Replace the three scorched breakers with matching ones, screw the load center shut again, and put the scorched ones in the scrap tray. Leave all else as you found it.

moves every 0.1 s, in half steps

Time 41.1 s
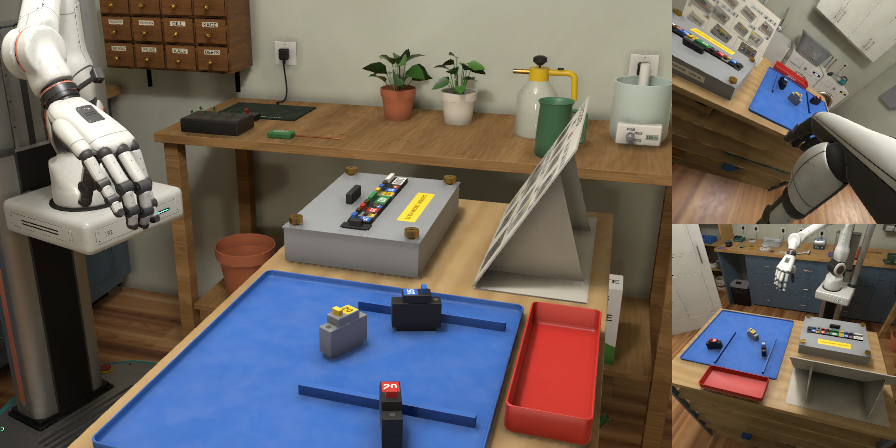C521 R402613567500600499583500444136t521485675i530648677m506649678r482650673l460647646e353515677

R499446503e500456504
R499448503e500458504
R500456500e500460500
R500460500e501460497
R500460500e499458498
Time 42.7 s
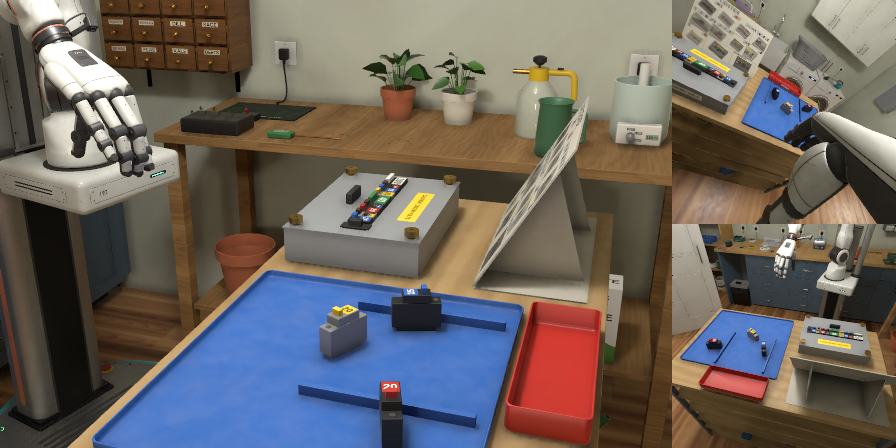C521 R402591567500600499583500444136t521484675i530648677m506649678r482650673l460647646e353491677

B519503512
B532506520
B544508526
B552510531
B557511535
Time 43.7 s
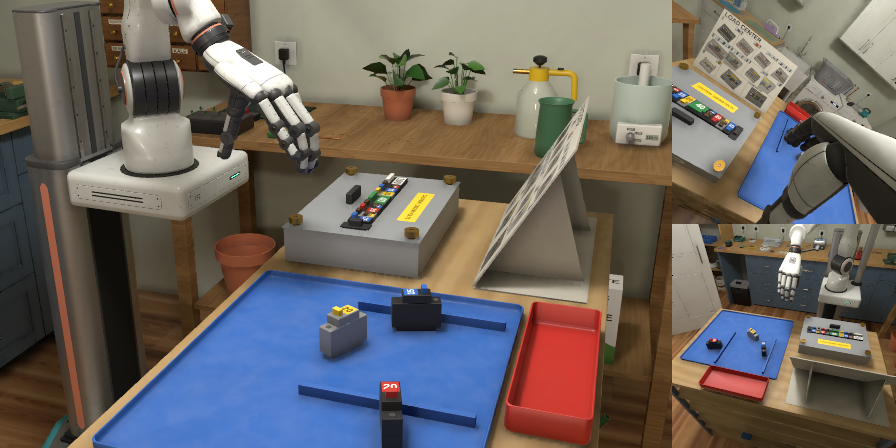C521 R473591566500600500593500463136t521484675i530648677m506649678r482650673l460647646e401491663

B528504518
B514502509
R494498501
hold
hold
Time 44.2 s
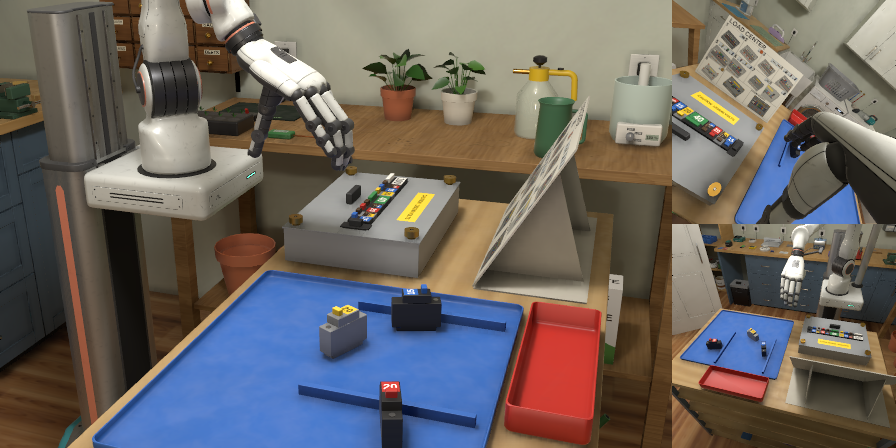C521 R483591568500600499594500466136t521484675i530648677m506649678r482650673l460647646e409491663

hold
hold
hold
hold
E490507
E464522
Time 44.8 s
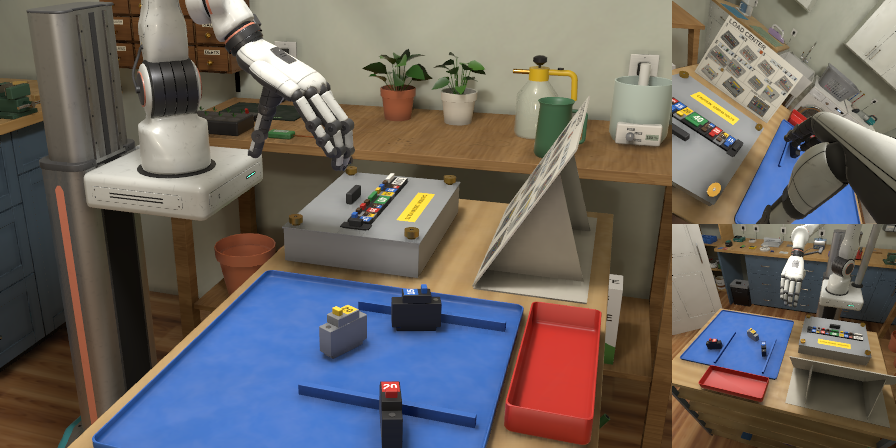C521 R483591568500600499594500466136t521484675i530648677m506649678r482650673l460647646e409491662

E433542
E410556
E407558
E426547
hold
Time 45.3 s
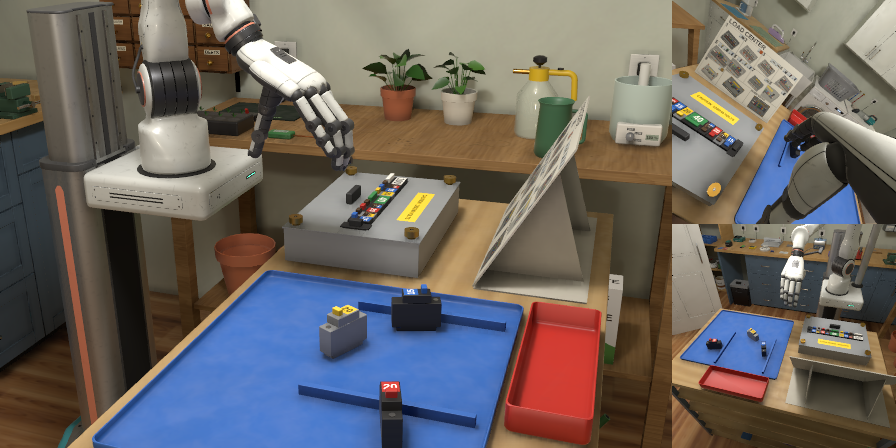C521 R483591568500600499594500466136t521484675i530648677m506649678r482650673l460647646e409491662

hold
hold
hold
hold
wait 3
Ri501500500r500491501l500499501
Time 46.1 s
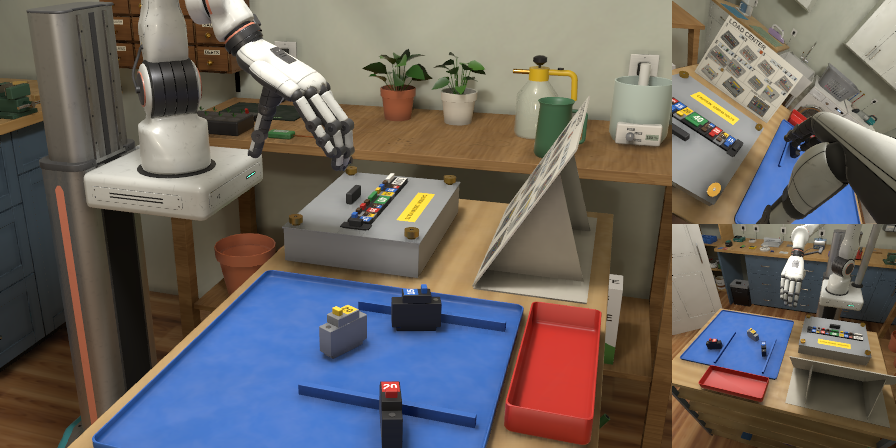C521 R483591568500600499594500466136t521484675i530648677m506649678r482650673l460647646e409491662

Ri502500500m502500500r500454496l502475509
Ri503500500m503500500r502414462l507431500
Rr503423433l510412463
Ri502500500r503459429l507439435
Rr501491459l503479442
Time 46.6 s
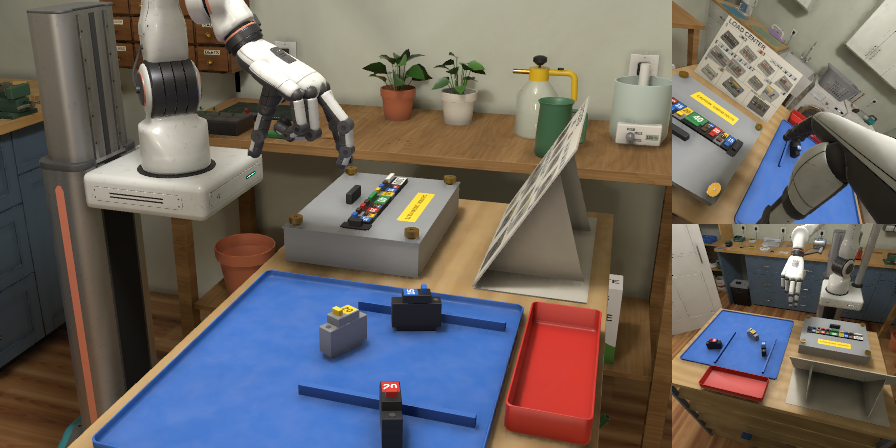C521 R483591568500600499594500466136t521484675i533648677m509649678r485557602l470554602e409491662

Rr501499486l500500472
Rr500500497l501500496
R506502508t500505501i500492501m500495500r500500498l501500497
R519504520500502500500t500510501i500487501m500489500
R535508539500504500500t500512501i500486500m500488500
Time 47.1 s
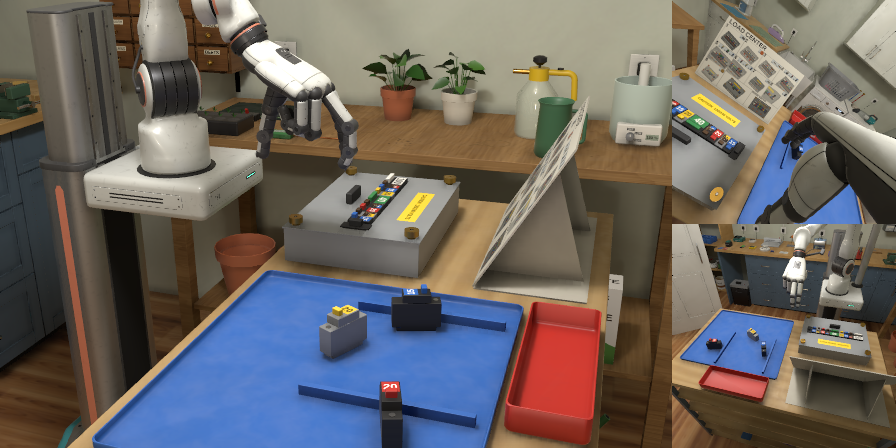C521 R486592571500600500594500465126t521492676i534637678m508641678r486557594l470555586e408491663

R553512557500506500500t500513500i500489500m500488500
R566516570500506500500t500512500i500488500m500488500
R573518578500506500500t500513500i500487500m500488500
R573516578499506498500t500513500i500488500m500488500
R573516577499506498500t500512500i500488500m501488500
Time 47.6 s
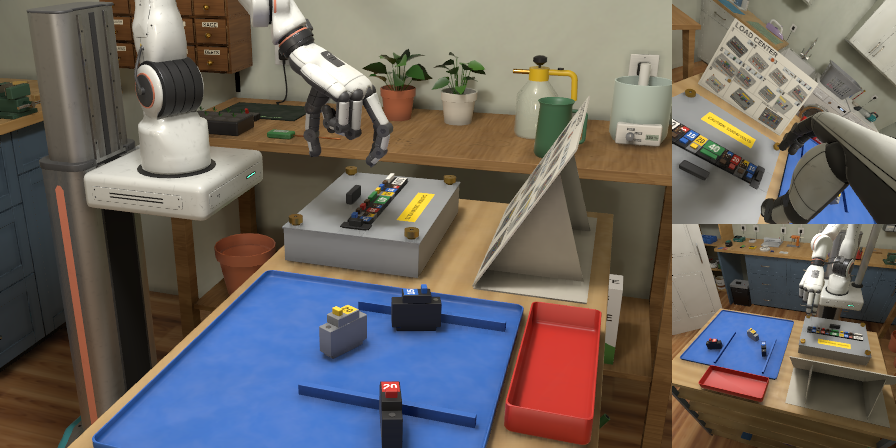C521 R504596590499600500591501459088t522512677i534618678m508623678r486557594l470556585e404492665

R573516577500506497500t500511500i500488500m501488500
R571518576500506497500t500510500i500488500m500488500
R569516573500506497500t500510500i500488500m500488500
R567514571500506497500t500509500i500489500m500488500
R567514571500506497500t500509500i500495500m500488500
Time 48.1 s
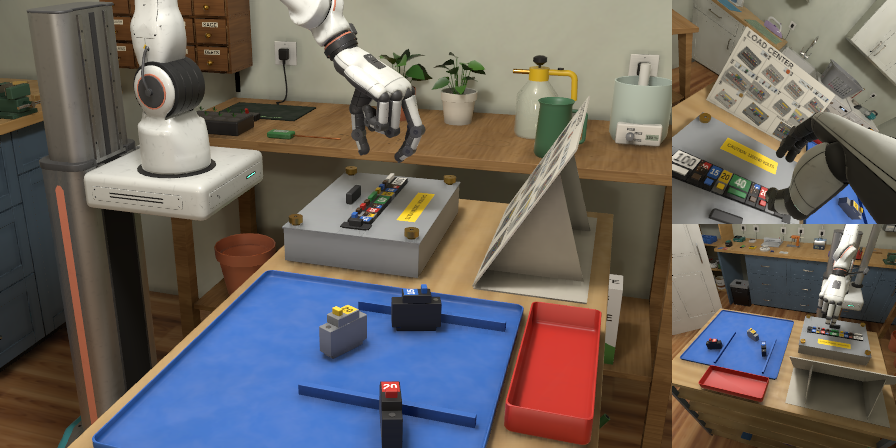C521 R523601610499600499589500454053t521527677i534600678m509603678r486557594l470556585e407491661

R567516571500506497500t500509500i500496500m500495500
R572518573502506499500t500498500i500499500m500499500
R573518575502508499500t500508499i500493499m500495499r500501498l500500498
R573518575500508497500t500501500i500499500m500498500r500501500l500500499
R571516576500506497500t500504500m500498500
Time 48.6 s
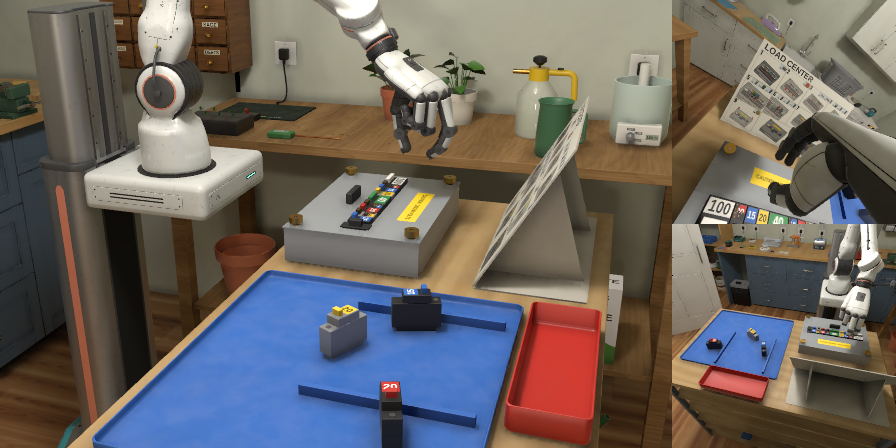C521 R543606631499600499585500448040t522534676i534595678m509597678r486557593l470556584e421492658

R571516576500506497500t500506499i500499500m500497499r501500500
R569516573500506497500t501519496i499491498m499491497r500500496l501501497
R560514562503506497500t500501500i500500499m500499500r500499500l501500500
R542510543i500504500m500504501r500500501
R523504525502502499500
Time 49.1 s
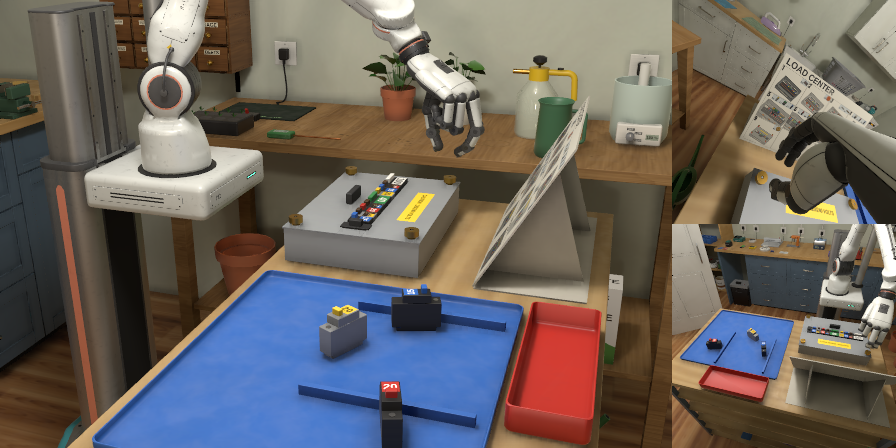C521 R559610647499600500583501444036t522538676i533596677m509596677r486557593l470556584e438496660

R509500511i500503501m500503501l500500501
hold
hold
hold
hold
hold
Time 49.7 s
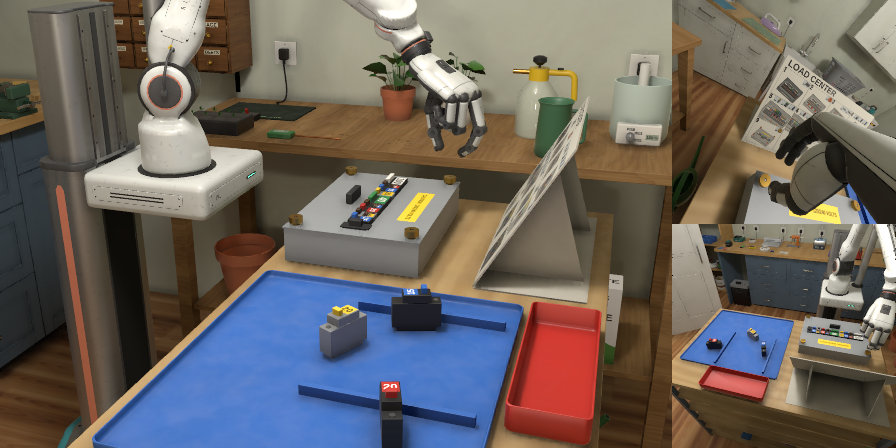C521 R560610648500600500582500443040t521537676i533597678m509597678r486557594l470556584e439496660

hold
R496496498
hold
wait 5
R497500500499518498500
R497504500499540498500
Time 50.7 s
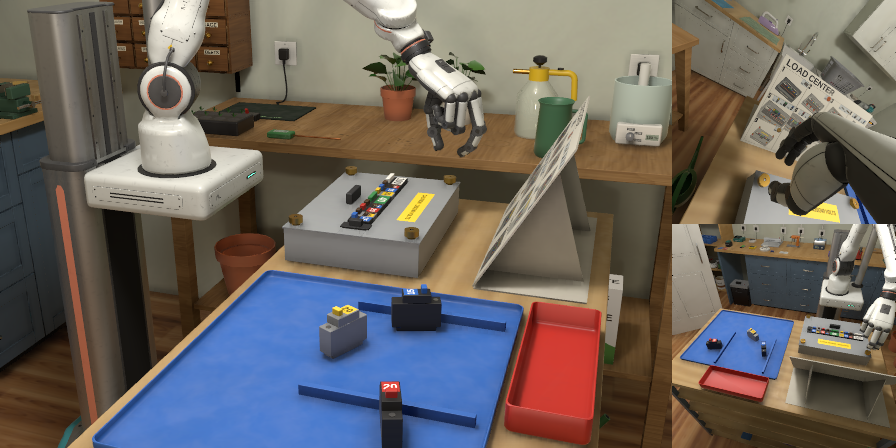C521 R560610648500600500582500442040t521537676i533597678m509597678r486557594l470556584e439496661

R498508501500564500500
R500510500500582500500
R500512500498592501500
R498514501498596501500
R498516501498596501500
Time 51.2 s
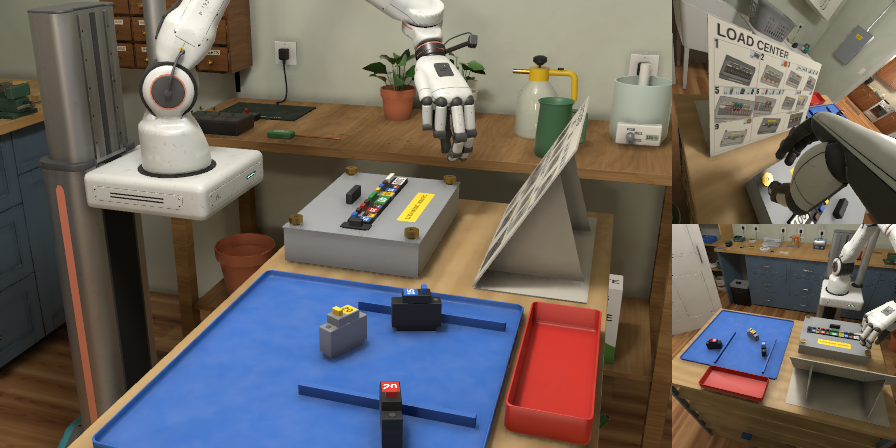C521 R560613648501600501517500401040t521537676i533597678m509597678r486557594l470556584e456504666

R498516501498596501500
R498516501500594503500
R498514501500594503500
R497514500501596502500
R498516501503596500500
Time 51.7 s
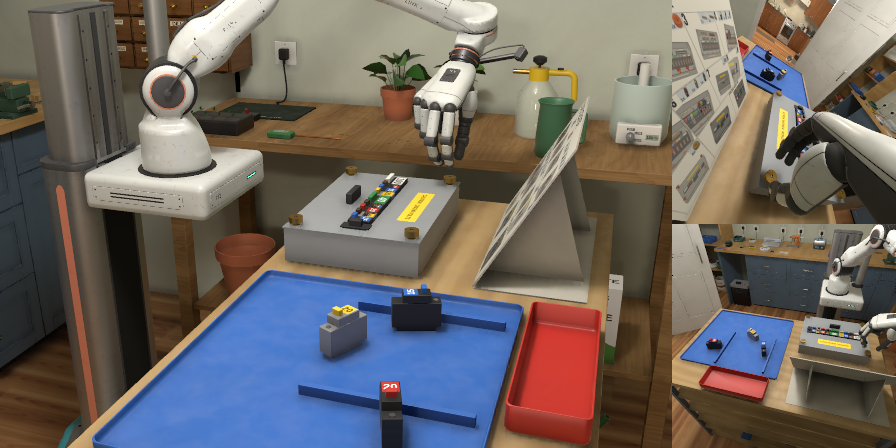C521 R560617649501600499433500426040t521537676i533597678m509597678r486557594l470556584e479524667

R498516501503592500500
R498516501501588502500
R499512498503570500500
R499508498503546500500
R496502498503524500500
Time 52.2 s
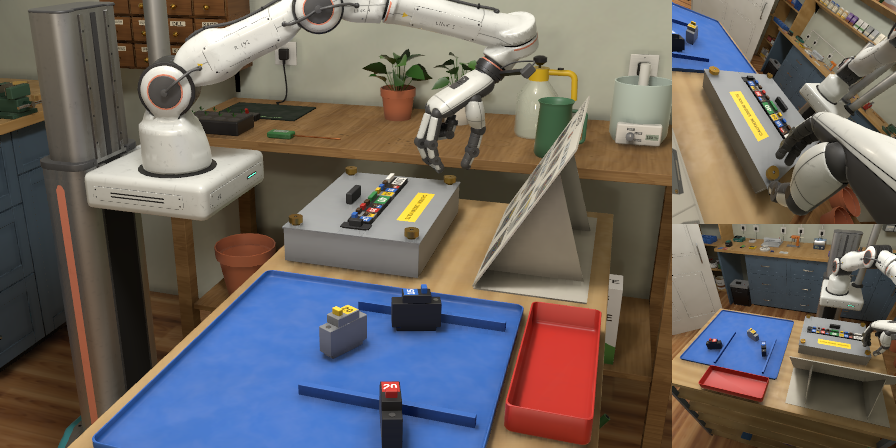C521 R560620649500600499401500484040t521537676i533597678m509597678r486557594l470556584e490541659

hold
hold
hold
hold
R495510497
R495522494502502499500t500501500i500498500m500498500
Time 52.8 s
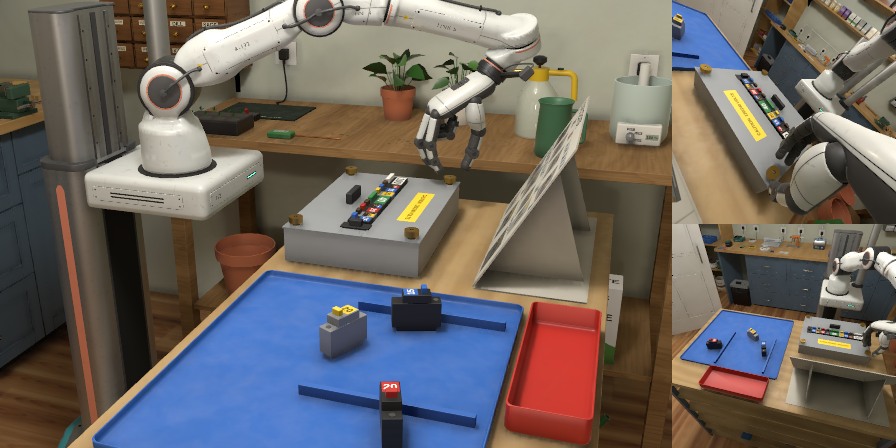C521 R560622649500600500400500490040t521537676i533597678m509597678r486557594l470556584e490542658

R495528494t500505499m500497499l500500499
R496526495500500500500t500501500m500498500l501500500
R497522500t500505499i500498499m500497499r499500499l500500499
R497516500t501512497i499494498m500494498r499500496l500501497
Rt500501500i500499500m500499500r499500500l500500501
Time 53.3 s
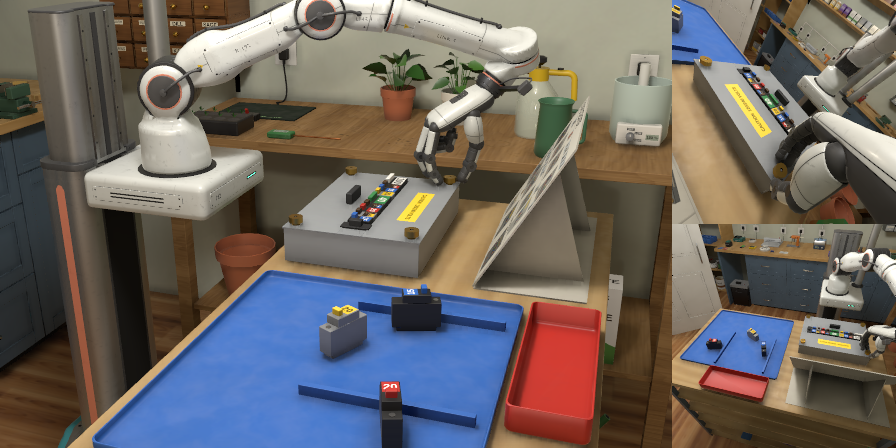C521 R560628648500600500400500491033t522540676i533595677m509594677r486557593l470556584e491543658

Rt500504500i500496500m500498500r500500498l501500499
Rt499492502i501502501m500504501r500500503l500500502
Ri501502502m500504501l500500501
Rt500494501i500501501m500501501
R500502497t500503500r501500500
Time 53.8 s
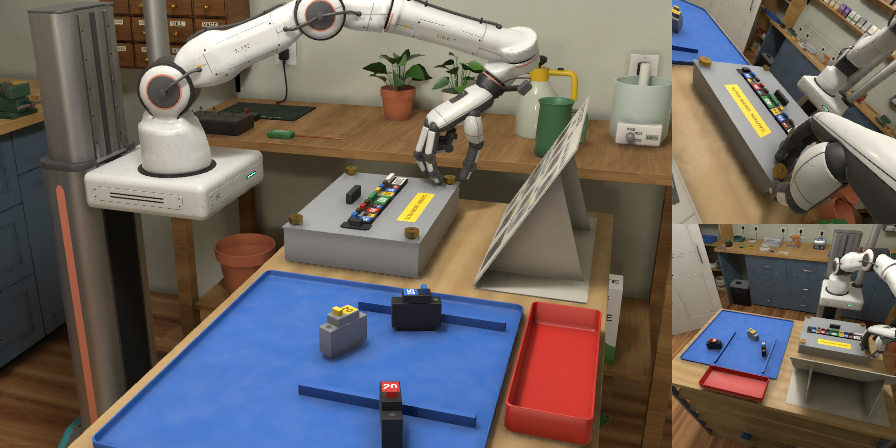C521 R559628648500600500400500491035t521538676i534593678m509594678r486557594l469556585e491543658

R500498497t501511498i499498499m500495499r500500496l501500497
R499496498t501517496i499495498m500493497l501501496
Rt502518495i499492498m500491497r500500496l501501496
Rt501514496r500500496l501501496
Rt501513496i500496499r500500496
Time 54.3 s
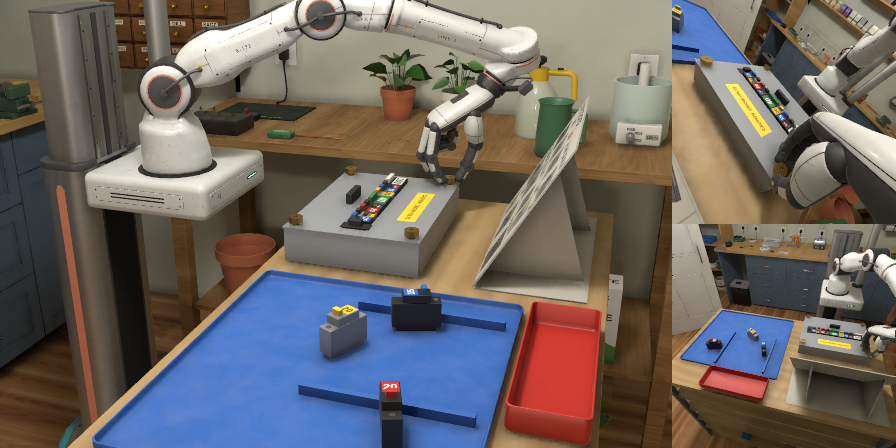C521 R560628648500600500400500491018t522548675i533588676m509586676r486557588l470557579e491543658

Rt501514496i500496499m500496499r500501496l501501497
R496496498500494500500r500501496l500501497
R496496498500458500500t501515496m500495499r500501496l500501497
R495496497500418497500i499496500r499501496l500501497
R495496497499400498500r499501497l500501497
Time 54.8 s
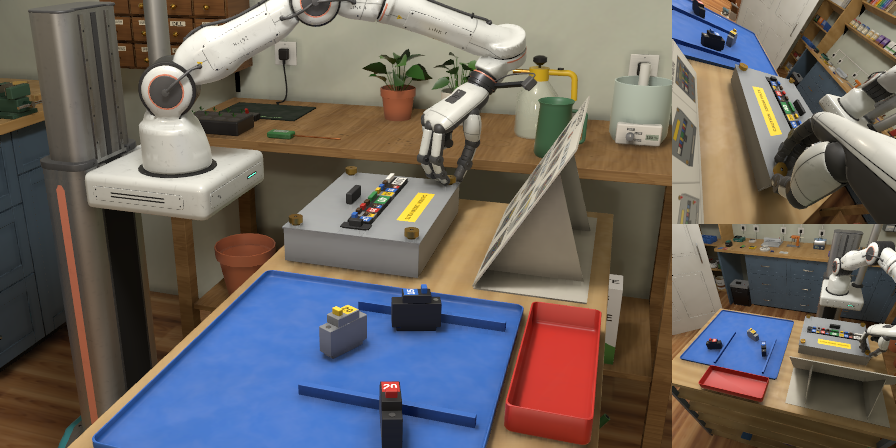C521 R560628648501600501412501452017t522548675i533587677m509586676r486558582l469559574e488537662

R495496497497398500500t501515495i499495499m500494498r499501497
R496496495497396500500t501517495r500502498
R496496495497398500500l500500499
R496496495497398500500
R498498494499400498500
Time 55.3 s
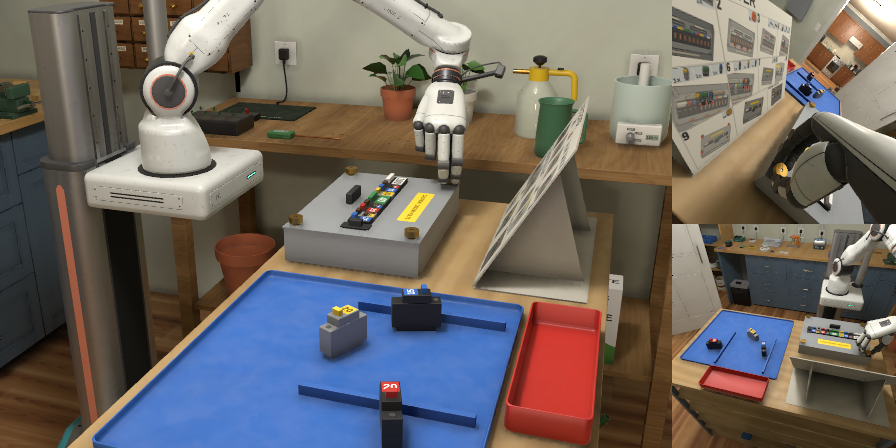C521 R560628649500600501489501401017t522548676i533586676m509585676r486560580l469559572e470516668

R498498494499400498500
R498498494499400498500
R498498494499404498500
R499498496500406497500
R497498497500436497500
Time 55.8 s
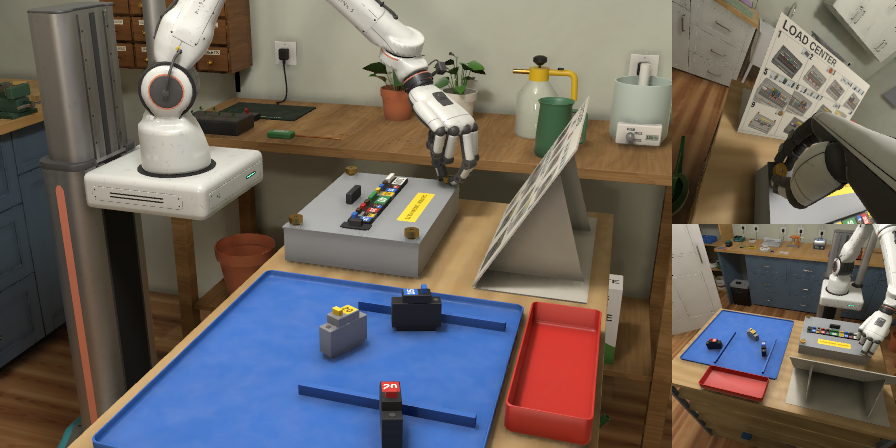C521 R559627649499600500570500429017t522548676i533586676m509585676r486560580l469559572e451502663

R499498496500474497500
hold
hold
hold
Rt500511497i500498499m500497499
R500498497500506500500t500502500i500499500m500499500
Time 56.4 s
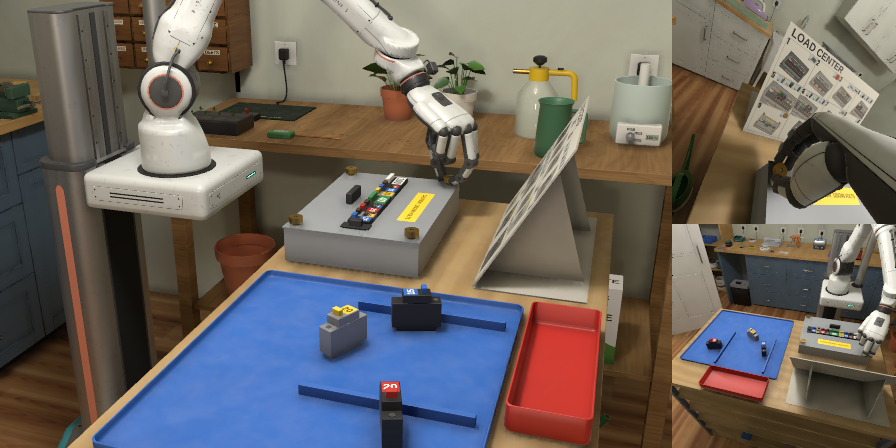C521 R559627649500600500574500433017t522548676i533586676m509585676r486560580l469559572e449500662

R502498496500538500500t500499500i500501500m500501500
R502498496500576500500t500499500i500502500m500502500
R500500497497594500500t501499499i500503500m500503500
R500500500497600500500i500502500m500502500
R500498500498602501500t502502499i500499500
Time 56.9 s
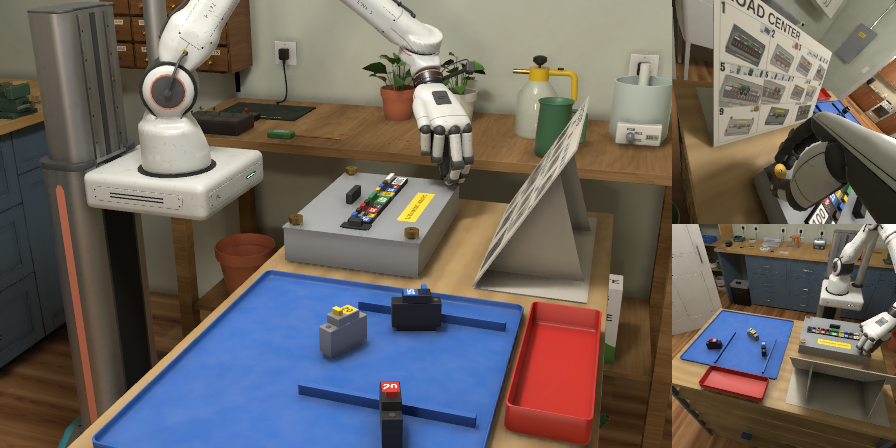C521 R560627648501600500526500404024t521543676i533589677m509588676r486560580l469559572e461508667

R499498498500598503500
R499500498500600503500t501503500
R499500498500600503500
R499500498501598502500
R497500500503598500500t501503499
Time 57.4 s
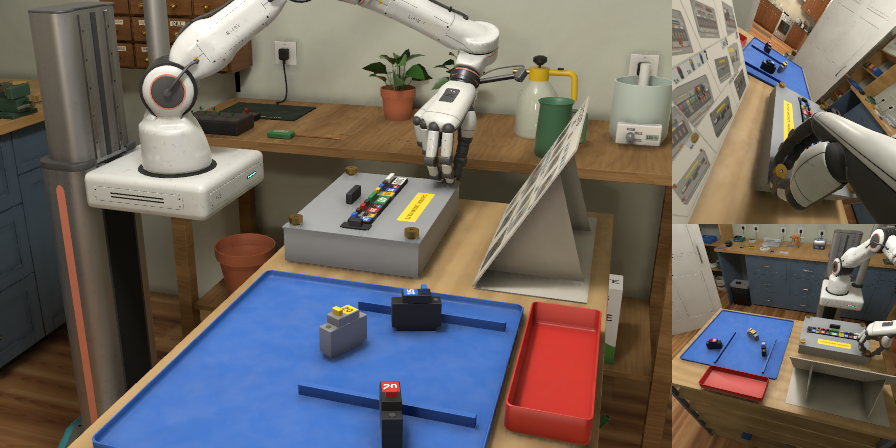C521 R560627648501600499437500422022t523544676i533587676m509588676r486560580l469559572e481528666

R497500500503600500500
R497500500501596502500t499498501i501503502m500501502r500497514l501496512
R499502498503568500500t499497501i501505502m500498502
R497500500503532500500
R497496500503512500500i500502500m500495500l501500503
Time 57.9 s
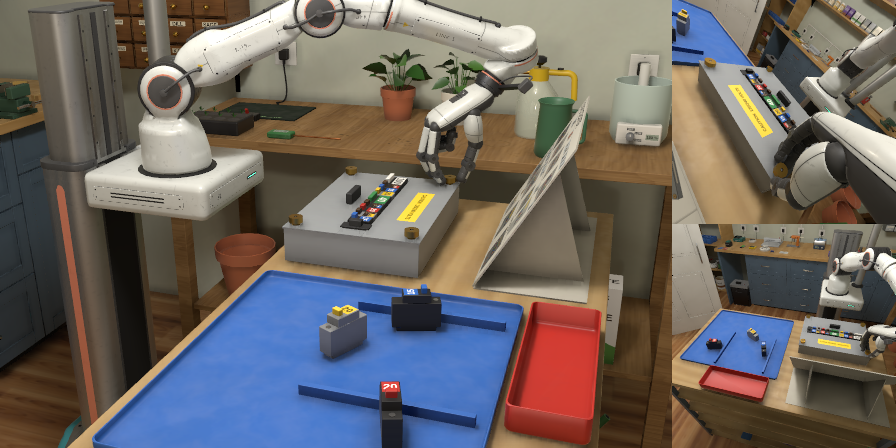C521 R560627648500600499401500489026t522543677i534592678m509588678r486557593l469555584e490542659

Rt500505499i499496499m500499499
R497500497t500510498i499493499m500497498r500501496l501501497
Rt500513497i499492498m500495497r500500496
R496498498500494500500t500505499i500498500m500497499r500500496l501501496
R496498498500462500500t500505499m500497499r500500496l501501496
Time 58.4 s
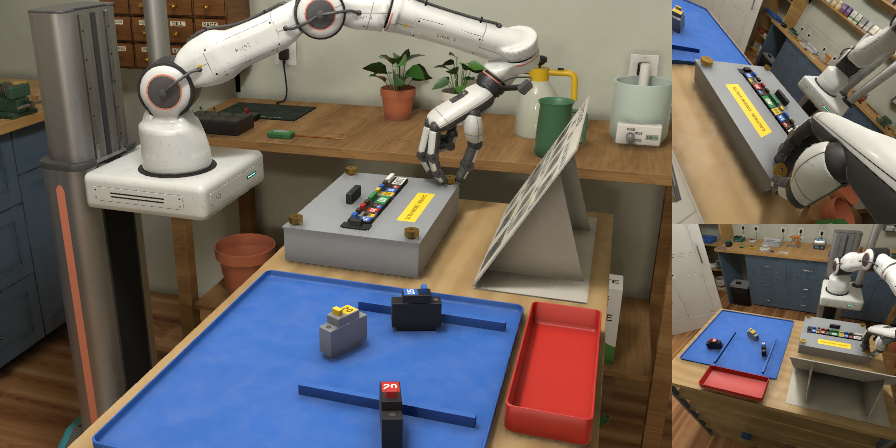C521 R560628648500600500401500489019t522546676i533587677m509587678r486557590l470556581e491543658

R496498498500422500500t500506499i500499500r500500496
R496496498500402500500t500507498i500498499r500501496l500501497
R496498498499398498500t500508498i500497499r500501496l500501497
R496498498499398498500t501509497m500496498r500501496l500501497
R496496498497396500500t501510497r500501496l500501497
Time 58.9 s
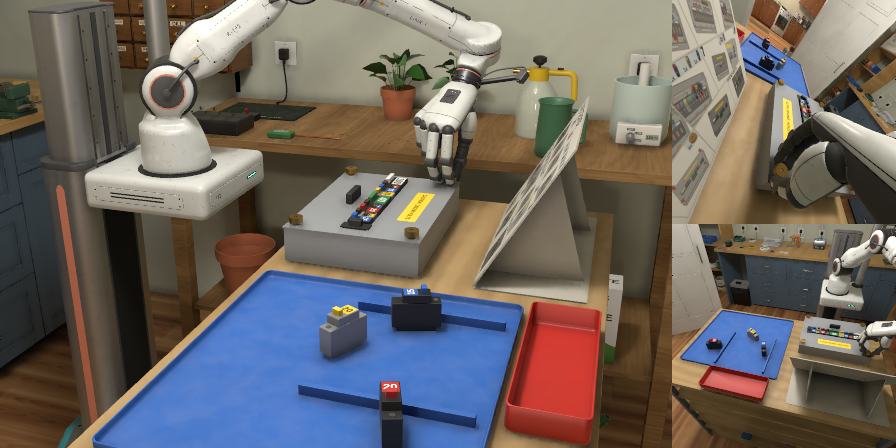C521 R560628648501600501443501418019t522546676i534586677m509586677r486558584l470558576e479524667

R496498495497398500500r499501497l500501497
R497498497499400498500r499501497
R496498495499402498500r499502498l500501498
R496498495499402498500
R496498495499402498500r500502499
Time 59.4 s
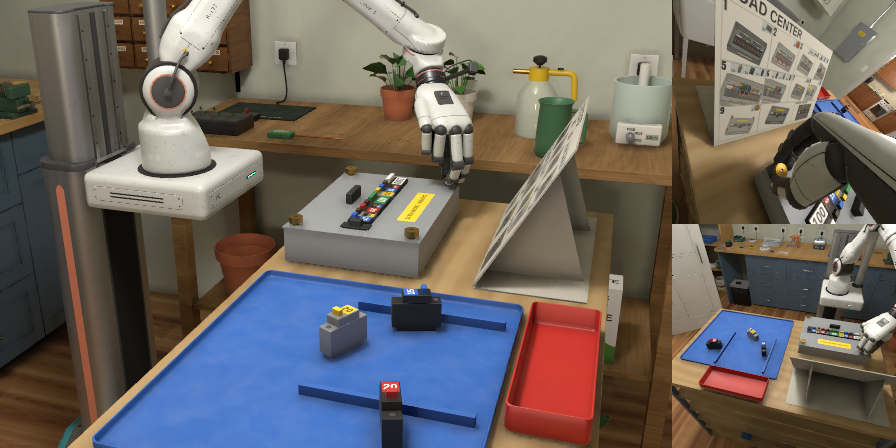C521 R560627649499600500534501406019t523546676i533586677m509585677r486560580l469560572e458506666

R497498497500406497500m500498499
R497498497502432496500t500505499i500499500m500499500r500500499
Rt499500500i500501500m500501500r500499500
R499498496500524497500t499499500m500501500
R499498496499568498500t499498500i500502500m500502500
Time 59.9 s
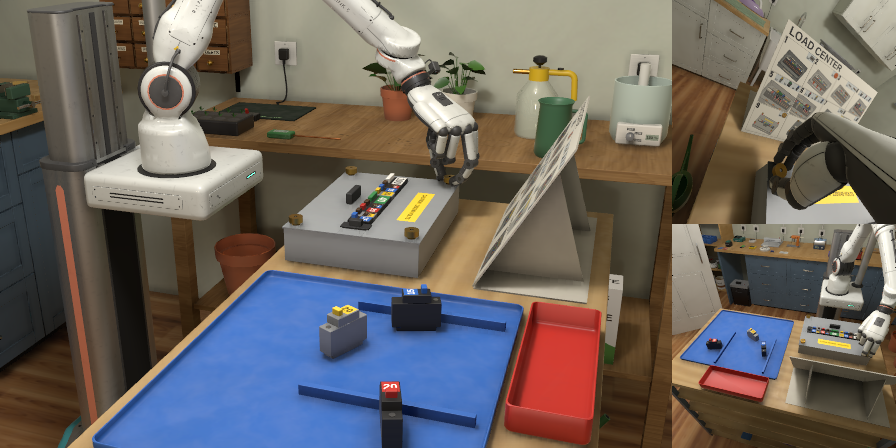C521 R560627648500600500572500431020t523545676i534586677m509586677r486560579l469560572e450501662

R500498497499592498500t500498500i500502500m500503500
R500498500500600500500i500502500m500502500
R500500500500600503500
R500500500500600503500
R498502501500600503500t500501499
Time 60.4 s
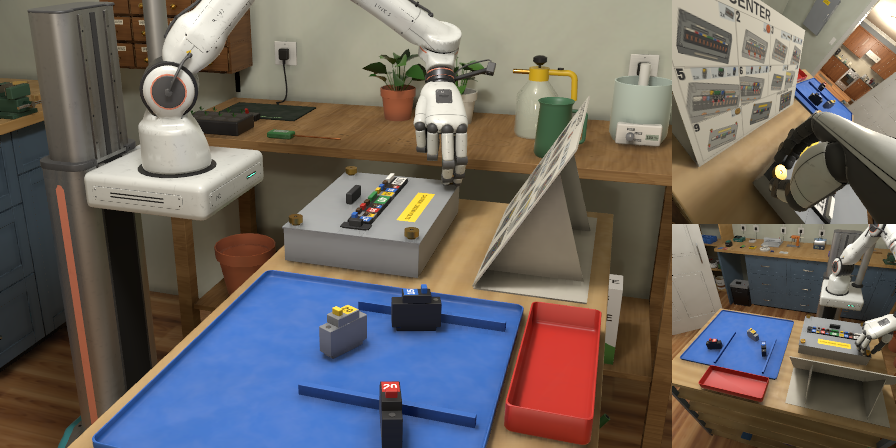C521 R560627648501600500485501401026t523542676i534589677m509589677r486560579l469560572e468514668

R497500500500600503500t500501500i500501500m500502500r500499502l500499502
R497502500501600502500t499500500i500502500r500498506l500499505
R497502500501600502500m500503501r500499505l502496506
R497502500501598502500i500502501r500499509l501497507
R499500498503598500500i500502501r500499507l501498508
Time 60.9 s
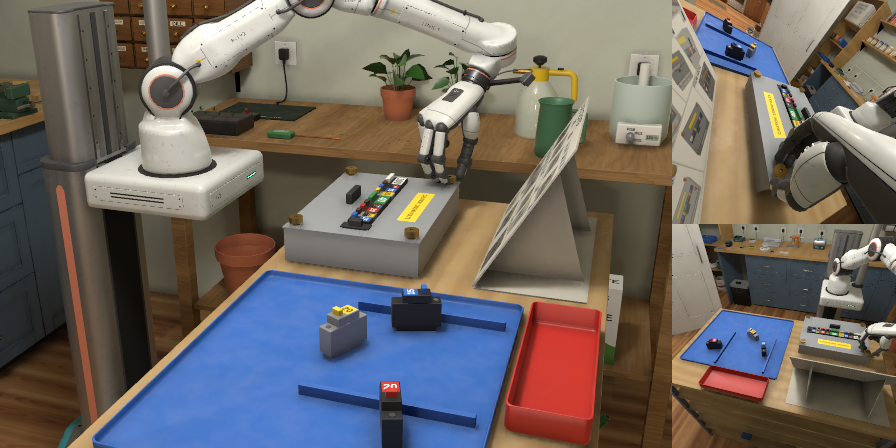C521 R560627648501600499411500454028t522542676i534591678m509591678r486558586l470556578e487535664

R499500498503578500500t499504500i500497500m500495500r500499508
R497500497503544500500i500495500
R497500500503516500500i500495500m500495500
Rt500503500i500495500m500495500
Rt500501500i500499500m500499500
